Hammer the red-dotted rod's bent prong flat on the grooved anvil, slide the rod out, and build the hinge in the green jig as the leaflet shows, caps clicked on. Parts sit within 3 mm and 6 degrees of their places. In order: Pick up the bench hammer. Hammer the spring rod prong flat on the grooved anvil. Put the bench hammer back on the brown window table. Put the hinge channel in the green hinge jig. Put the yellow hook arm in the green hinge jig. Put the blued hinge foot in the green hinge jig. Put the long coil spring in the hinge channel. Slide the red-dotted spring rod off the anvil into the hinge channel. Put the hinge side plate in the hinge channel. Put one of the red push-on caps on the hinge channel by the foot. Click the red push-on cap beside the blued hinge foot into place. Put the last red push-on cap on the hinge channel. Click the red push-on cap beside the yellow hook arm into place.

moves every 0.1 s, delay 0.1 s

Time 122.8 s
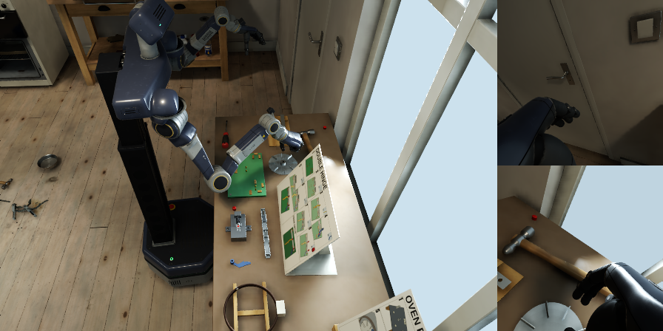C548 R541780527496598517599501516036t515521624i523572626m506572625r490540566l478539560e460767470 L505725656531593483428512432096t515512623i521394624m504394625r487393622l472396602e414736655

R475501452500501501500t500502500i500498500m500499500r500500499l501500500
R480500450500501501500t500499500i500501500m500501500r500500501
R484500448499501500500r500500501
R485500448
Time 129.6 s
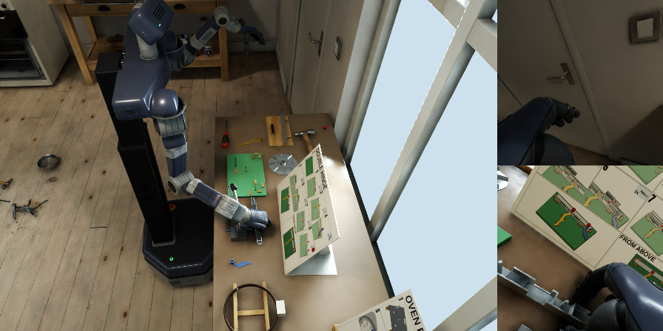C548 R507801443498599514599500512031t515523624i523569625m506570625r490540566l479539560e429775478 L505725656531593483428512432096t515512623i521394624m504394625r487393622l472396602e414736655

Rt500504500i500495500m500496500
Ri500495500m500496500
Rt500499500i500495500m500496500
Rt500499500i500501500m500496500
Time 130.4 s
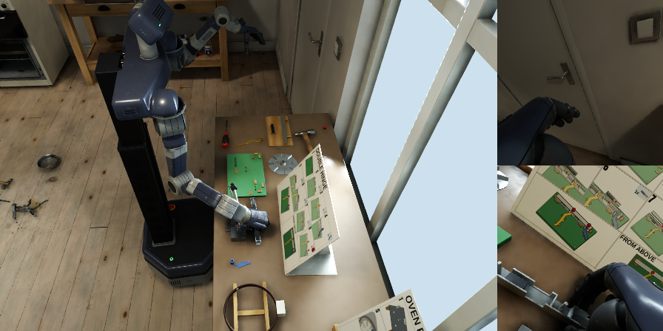C548 R507801443498599513599500512024t515523624i524565626m506560625r490540566l479539560e429775478 L505725656531593483428512432096t515512623i521394624m504394625r487393622l472396602e414736655

Rt501512498i499493498m500497498r500500498l500500498
Rt501520495i499489497m499494496r500500497l500500497
Rt502522494i499490497m499492496r500500497
Rm499491496r500500497l501501497
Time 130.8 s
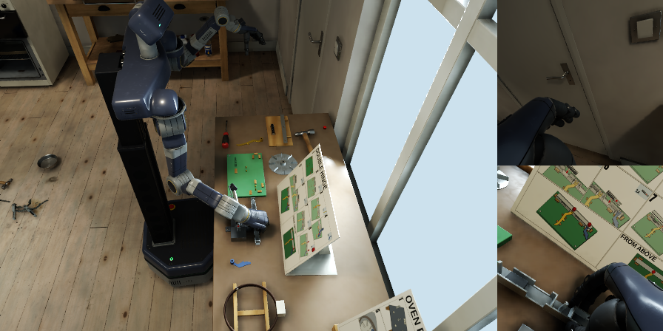C548 R507802443498599514599500512015t515528623i523559624m506559624r490540564l479539558e429775478 L505725656531593483428512432096t515512623i521394624m504394625r487393622l472396602e414736655

Rm500490496r500500497
Ri498492497r500500497l501501498
Rr500500497l500500498
Ri499492498l500500498
Rr500501497l500500498
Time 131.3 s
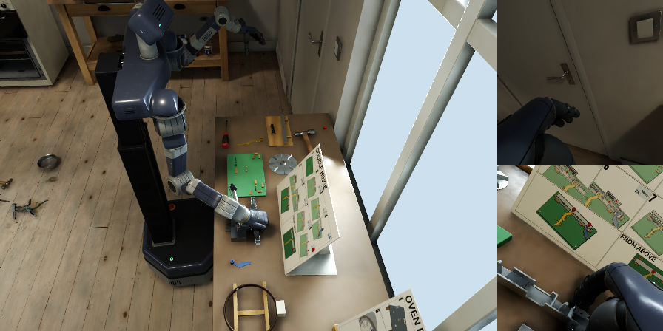C548 R507801443498599514599500512015t515529623i523559624m507558624r490540560l479540554e429775478 L505725656531593483428512432096t515512623i521394624m504394625r487393622l472396602e414736655

hold
R499495499l500501498
R499487499
R500475499i498492497r500501499
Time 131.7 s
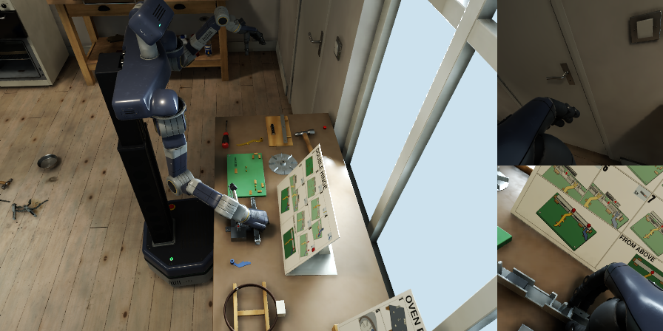C548 R507799443498599514599500512015t516529624i524559625m507558624r490541557l478541552e429775477 L505725656531593483428512432096t515512623i521394624m504394625r487393622l472396602e414736655

R499464500
R499461502500497500500e505496477
R499464506501492500500m499491496r499501499
R500474510501488501500
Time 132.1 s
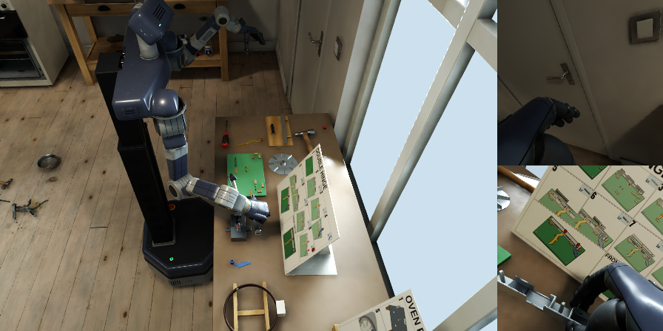C548 R507785444498599513599500516015t516529624i523559625m507558624r490542557l478541551e431774472 L505725656531593483428512432096t515512623i521394624m504394625r487393622l472396602e414736655

R501487514501484501500
R500497516501482500500
R500500517501482500500
R500499517501482501500
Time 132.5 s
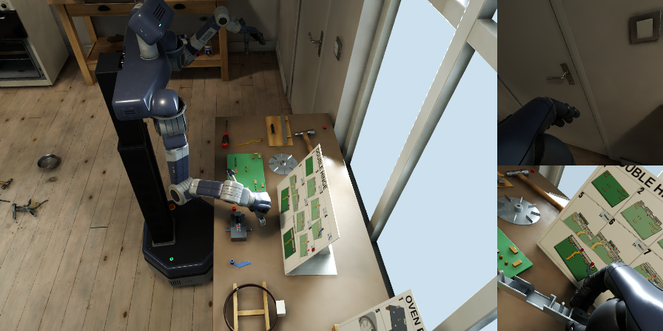C548 R507781450494599513592500539015t516529624i523559625m507558624r490542556l478541551e434773464 L505725656531593483428512432096t515512623i521394624m504394625r487393622l472396602e414736655

R500499516501481500500
R500499515501481500500
R500500516501482501500
R500499517501482500500
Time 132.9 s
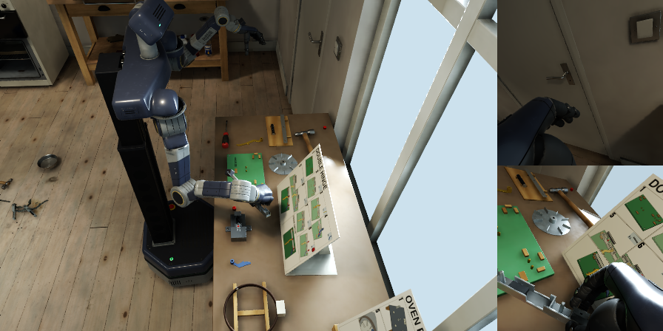C548 R507781458490599511577501564015t516529624i523559625m507558624r490542556l478541551e436771461 L505725656531593483428512432096t515512623i521394624m504394625r487393622l472396602e414736655

R500499517501481500500
R500499516501481500500
R500499516501482501500e506493485
R500499516501482501500e504490479
